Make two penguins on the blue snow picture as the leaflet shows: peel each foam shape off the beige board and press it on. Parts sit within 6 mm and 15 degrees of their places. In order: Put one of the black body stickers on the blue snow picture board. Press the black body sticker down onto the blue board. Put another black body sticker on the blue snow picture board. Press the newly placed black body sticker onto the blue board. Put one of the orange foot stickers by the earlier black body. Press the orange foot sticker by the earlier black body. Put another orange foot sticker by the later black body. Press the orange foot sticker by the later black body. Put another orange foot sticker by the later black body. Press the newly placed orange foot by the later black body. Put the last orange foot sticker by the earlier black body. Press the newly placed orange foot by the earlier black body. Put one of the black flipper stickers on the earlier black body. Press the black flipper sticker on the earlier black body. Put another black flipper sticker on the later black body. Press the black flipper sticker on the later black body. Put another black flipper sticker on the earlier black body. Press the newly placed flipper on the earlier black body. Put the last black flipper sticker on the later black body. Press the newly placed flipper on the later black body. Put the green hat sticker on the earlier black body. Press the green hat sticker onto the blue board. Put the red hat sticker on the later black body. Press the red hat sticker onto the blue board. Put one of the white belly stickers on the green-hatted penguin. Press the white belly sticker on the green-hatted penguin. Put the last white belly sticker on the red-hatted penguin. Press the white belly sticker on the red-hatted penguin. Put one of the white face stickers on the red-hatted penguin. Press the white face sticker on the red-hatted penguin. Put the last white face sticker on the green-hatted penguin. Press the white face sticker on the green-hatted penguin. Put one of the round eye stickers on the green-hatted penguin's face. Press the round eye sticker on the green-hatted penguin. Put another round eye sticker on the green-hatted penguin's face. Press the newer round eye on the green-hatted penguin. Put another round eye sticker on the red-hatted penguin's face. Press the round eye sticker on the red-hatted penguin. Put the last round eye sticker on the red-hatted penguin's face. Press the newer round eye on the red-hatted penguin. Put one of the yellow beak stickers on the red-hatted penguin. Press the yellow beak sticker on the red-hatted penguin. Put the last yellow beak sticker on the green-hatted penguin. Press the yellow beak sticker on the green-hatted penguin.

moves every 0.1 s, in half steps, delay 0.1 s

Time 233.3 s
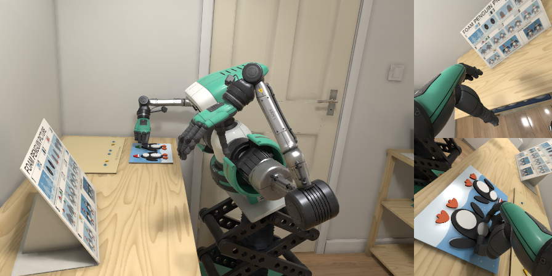C517 R434637645501600499514499401018t517524606i517570607m507544567r490541560l479540554e509586676 L503573456500600500595500531096t515512623i521394624m504394625r487393622l472396602e565590429

Rt500501500i500499500
Rt500499500i500501500
Rt500498500i500502500
Rt500497500i500503500
Rt500497500i500503500
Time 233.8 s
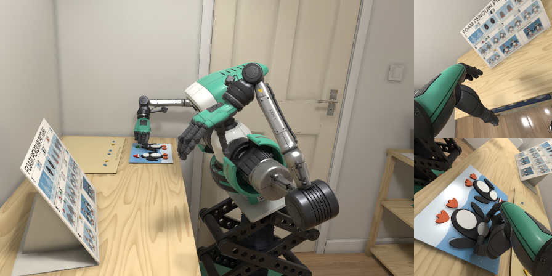C517 R434638645501600499514499401020t517523606i517571607m507544567r490541560l479540554e509586676 L502573456500600500595500531096t515512623i521394624m504394625r487393622l472396602e565590429

Rt499497500i499503500
Rm500500502r500500502l500500502
R500498500502498501500m500499505l500500503
R500486500506498502500m500499505r500500503
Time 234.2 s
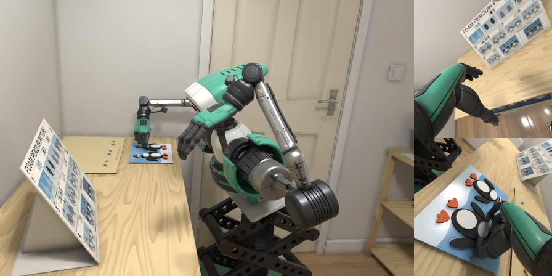C517 R434638645501600499514499401024t516520606i516574607m507544568r490541561l479540555e509586676 L502573456500600500595500531096t515512623i521394624m504394625r487393622l472396602e565590429

R501474503513500502500m500500504l500500502
R499480523513500502500r500500502l500500502
R495492543511500502500i500500501r500500502
R495504533m500500501
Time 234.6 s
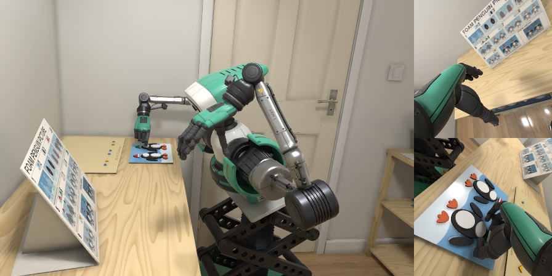C517 R434634648499600507514507401024t516520606i516574607m507544573r490541564l478540558e510585676 L502573456500600500595500531096t515512623i521394624m504394625r487393622l472396602e565590429

R498510513r500499501l500499501
R499510502r500499501
R500510500
R500510500l501500500
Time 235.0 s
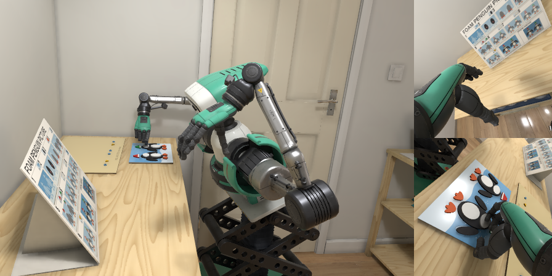C517 R433636652499600509514509401024t516520606i516574608m507544574r490540566l478539560e509585676 L502573456500600500595500531096t515512623i521394624m504394625r487393622l472396602e565590429

R502510501
hold
hold
Ri499502502
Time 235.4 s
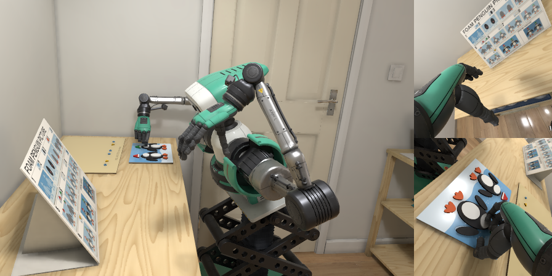C517 R433637652499600508514508401024t516520606i517573606m507544574r490540566l479539560e509585676 L503573456500600500595500531096t515512623i521394624m504394625r487393622l472396602e566590429

hold
R501504503
R501494503i499503503
R498482499t501502500i500499502
R487468491t502508500i501492500
R470460480498500499500t502511500i502487499
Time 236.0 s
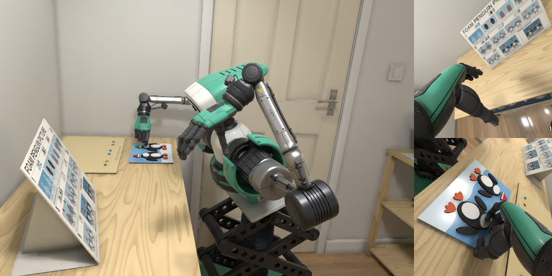C517 R433635652499600509514509401024t516520606i516575609m507544574r490540566l479539560e509585676 L502573456500600500595500531096t515512623i521394624m504394625r487393622l472396602e565590429

R444466462t501509500i501494499
R421476446496500499500i500495500
R409488438493500500500t499495500i500499499m500500499r500500499l500500499
R409498438t499494500i500498500m499500500r500500501l500501500
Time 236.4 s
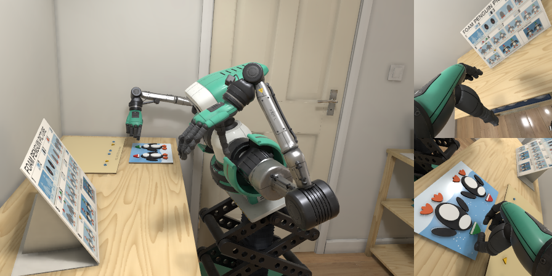C517 R422628644499600507514507401008t518531606i518564608m507544574r490540566l479539560e496589676 L503573456500600500595500531096t515512623i521394624m504394625r487393622l472396602e566590429

R409506438496500499500t500501500r500500501l500501500
R414512439494500501500t500503500m500500501l500500501
R430520450494500501500t501504500
R452524467t500500499i500498499r500500499l500499500
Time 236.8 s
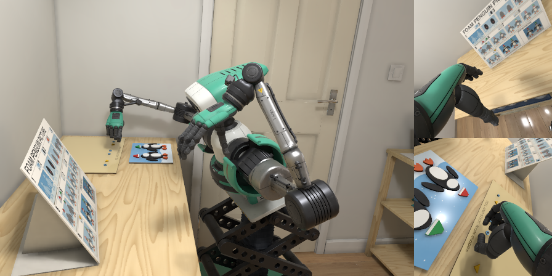C517 R401629629501600501514501401009t517529606i518563608m506544574r490540567l479539560e471601666 L502573456500600500595500531096t515512623i521394624m504394625r487393622l472396602e565590429

R475516483t501502499i501496499m500500498r500500497l500500498
Rt500499500i500499500m499500500r500500499l500500499
Rt500502500i500498500m500500499r500500499
Rt500501501i500502501m500500501r500500501
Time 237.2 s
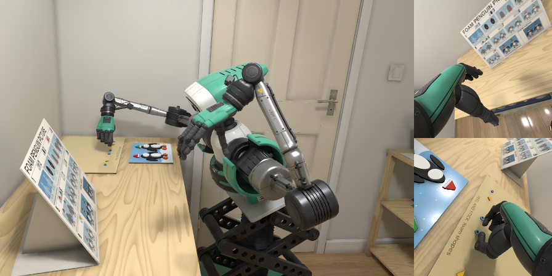C517 R397632626501600501514501401007t518530606i518561607m506543573r490540565l478539559e468602664 L502573456500600500595500531096t515512623i521394624m504394625r487393622l472396602e565590429

R499504502r500500501
R498514503497500501500i500502500
R498526503
R499528502497502501500
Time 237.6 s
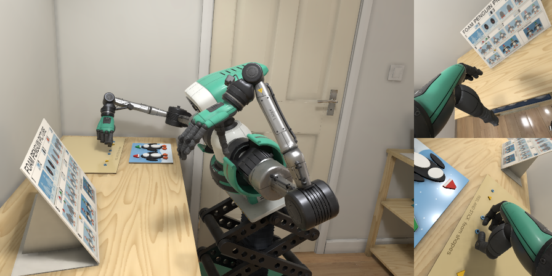C517 R396633626500600500514500401006t518532607i518562608m506543574r490540566l478539559e469602664 L502573456500600500595500531096t515512623i521394624m504394625r487393622l472396602e565590429

R500522500
R502514501
R502510501
hold
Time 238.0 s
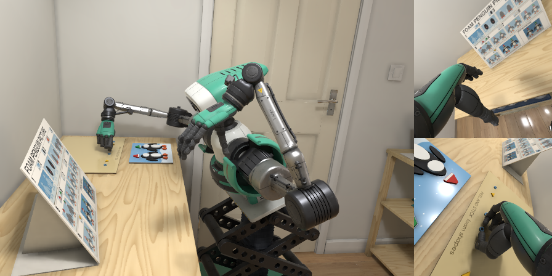C517 R396639627500600499513499401006t518532607i518563608m506543574r490540566l478539559e470603665 L502573456500600500595500531096t515512623i521394624m504394625r487393622l472396602e565590429

R500502500
Rt500503500i500498500
Rt500505500i500495500
hold
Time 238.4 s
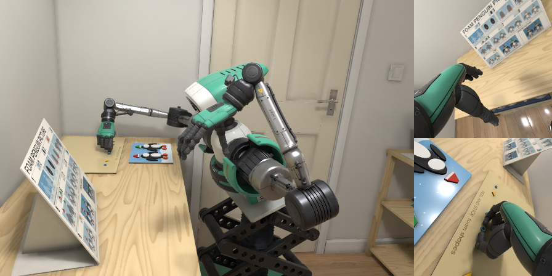C517 R396639627500600499513499401004t518533607i518562608m506543574r490540566l478539559e470603665 L502573456500600500595500531096t515512623i521394624m504394625r487393622l472396602e565590429

Ri500498500
Ri500501500
Rt500501500
Rt500502500
Rt500502500
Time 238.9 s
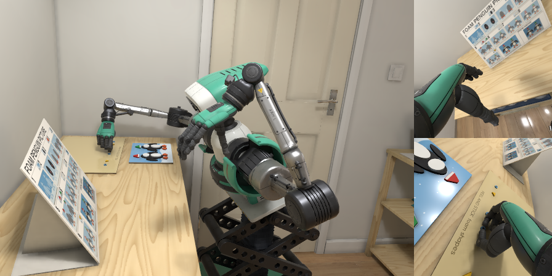C517 R396639627500600499513499401000t518537607i518561608m506543574r490540566l478539559e470603665 L502573456500600500595500531096t515512623i521394624m504394625r487393622l472396602e565590429

Rt500498500
Rt500500499i500497499m500500499r500500499
Rm500500497r500500497l501500498
R500498500
R500496500t500501499m500500497r500500497l501500497
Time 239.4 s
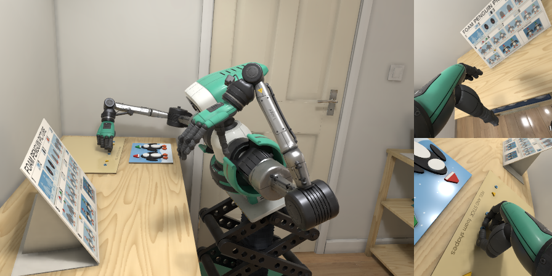C517 R396639627500600499513499401000t518537606i518560608m506544572r490540564l479539558e470603665 L502573456500600500595500531096t515512623i521394624m504394625r487393622l472396602e565590429

R500492500m500500497r500501498l500501498
R500492500
R500490500r500501499
R502484501
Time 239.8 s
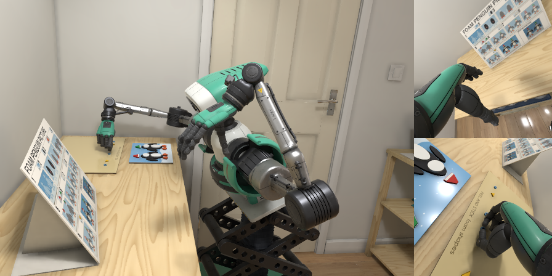C517 R396638627500600499513499401000t518537606i518559608m506544569r490541561l479540555e470603665 L502573456500600500595500531096t515512623i521394624m504394625r487393622l472396602e565590429

R513472506
R528464512
R555462523
R578466534
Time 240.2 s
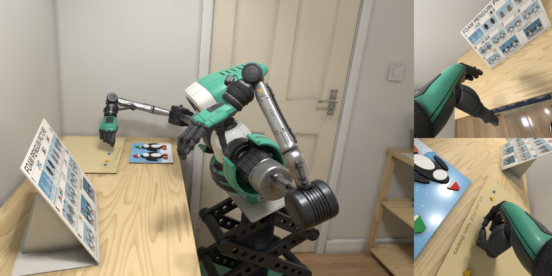C517 R400632628500600499513499401000t518537606i518559608m506544569r490541561l479540555e472601666 L502573456500600500595500531096t515512623i521394624m504394625r487393622l472396602e565590429

R590474542
R594484543e598454533
R594494543
R591502540
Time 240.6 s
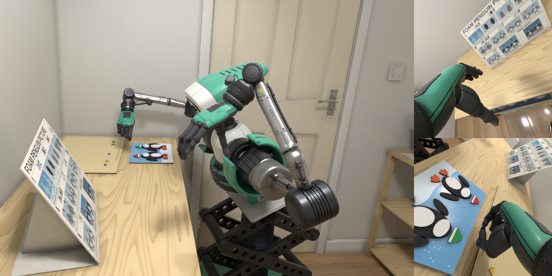C517 R419627637499600499513500401000t518537606i518559608m506544569r490541561l479540555e490591674 L502573456500600500595500531096t515512623i521394624m504394625r487393622l472396602e565590429

R574510533
R552516523
R528512512
hold
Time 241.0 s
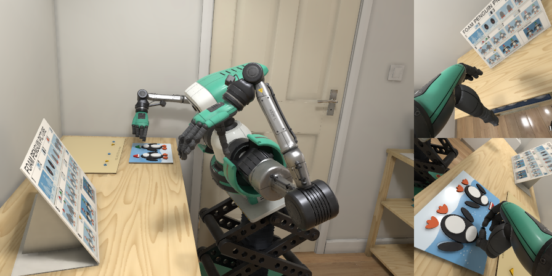C517 R433630643499600499513499401000t518537606i518559608m506544569r490541561l479540555e507585676 L503573456500600500595500531096t515512623i521394624m504394625r487393622l472396602e565590429

hold
hold
R500514500500498500500
R499528497
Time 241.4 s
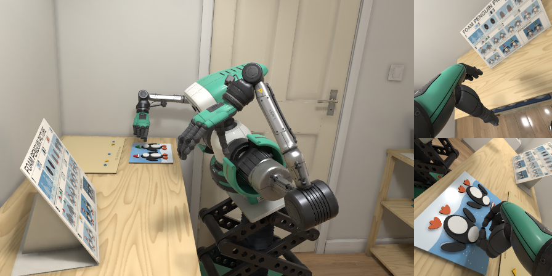C517 R433630643500600499514499401000t518537606i518559608m506544569r490541561l479540555e509584676 L502573456500600500595500531096t515512623i521394624m504394625r487393622l472396602e565591429

R501530498
R500522500
R500514500
R500510500
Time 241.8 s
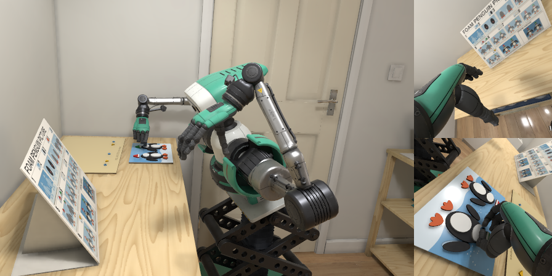C517 R433636643500600499514499401000t518537606i518559608m506544569r490541561l479540555e508585676 L502573456500600500595500531096t515512623i521394624m504394625r487393622l472396602e565591429

hold
hold
Rt500501500i500499500
R500500500501500498500t500499500i500501500
R500490500507500500500t500498500i500502500
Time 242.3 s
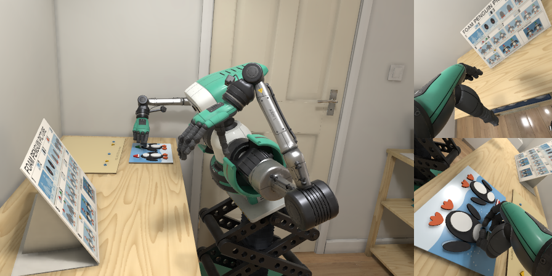C517 R433637643500600499514499401000t518537606i518559607m506544569r490541561l479540555e508585676 L502573456500600500595500531096t515512623i521394624m504394625r487393622l472396602e565591429

R501478503513500502500
R499480512513500502500m500500501r500500501l500500501
R496494519509500501500t500498500m500500503r500500502l500500502
R497506515504500501500t500498501m500500504r500499503l500499503
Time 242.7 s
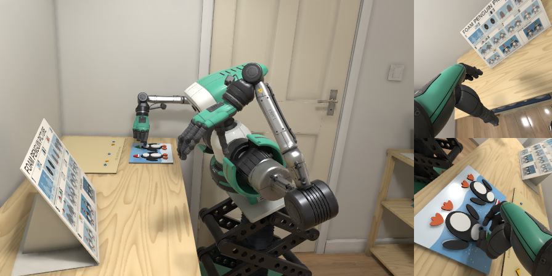C517 R433633644499600506514506401002t517535606i518561607m506544569r490541561l479540556e508584676 L502573456500600500595500531096t515512623i521394624m504394625r487393622l472396602e565590429

R498510506r500499503
R502510501m500500502
R500510500m500500502r500500502l500500501
R500508500
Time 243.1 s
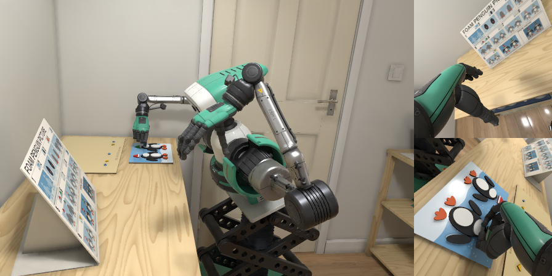C517 R433635646499600508514508401004t517533606i518561607m506543573r490540565l478539559e508584676 L502573456500600500595500531096t515512623i521394624m504394625r487393622l472396602e565590429

R502510501
Ri499501502
R501508503
Ri499502503
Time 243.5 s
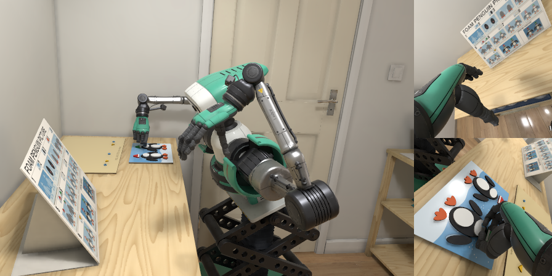C517 R433636646499600508514508401004t517533607i518560606m506543574r490540566l478539559e508584676 L503573456500600500595500531096t515512623i521394624m504394625r487393622l472396602e565591429

Ri499502504
R499506502
R499496502
R498484503t500499500i499504504
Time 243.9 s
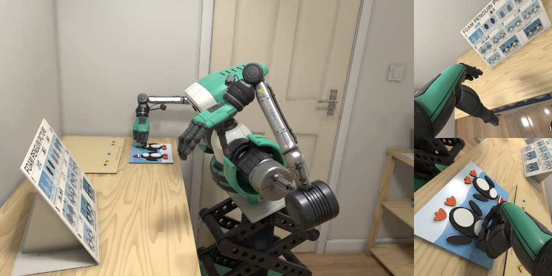C517 R433636646499600508514508401004t517533607i518560607m506543574r490540566l478539559e508584676 L503573456500600500595500531096t515512623i521394624m504394625r487393622l472396602e565591429

R492476504500508500500i499504502
R485470504500516500500i500501499
R476474508499526502500t500499500i500499498
R469480510499534502500
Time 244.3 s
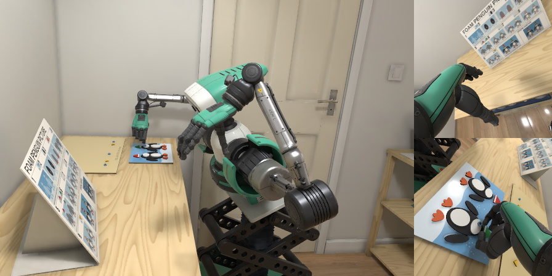C517 R431631647499600508509508401006t517532607i517564610m506543574r490540566l478539559e508584676 L502573456500600500595500531096t515512623i521394624m504394625r487393622l472396602e565591429

R466486511499538502500i500499499
R466490511499538502500
R466494511499538502500
R465496512499540502500
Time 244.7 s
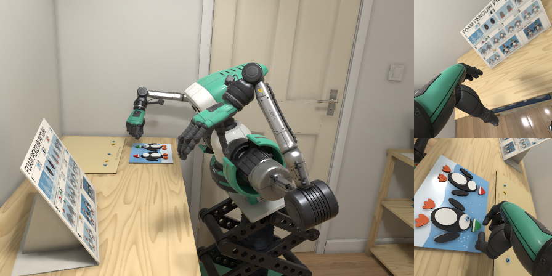C517 R423628649501600507479507402006t517531606i518562608m506543574r490540566l478539559e507583676 L502573456500600500595500531096t515512623i521394624m504394625r487393622l472396602e565590429

R465496512501538503500
R468496512501538503500
R468498512498538503500
R466500511498538503500
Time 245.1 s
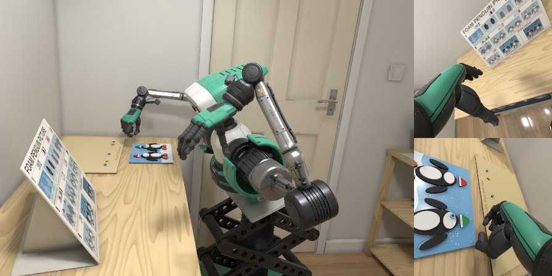C517 R417627652502600506455506411006t517531606i518562608m506543574r490540566l478539559e507583676 L502573456500600500595500531096t515512623i521394624m504394625r487393622l472396602e565591429

R465502512499538502500
R466502511499538502500
R466500511501538503500
R466502511501538503500
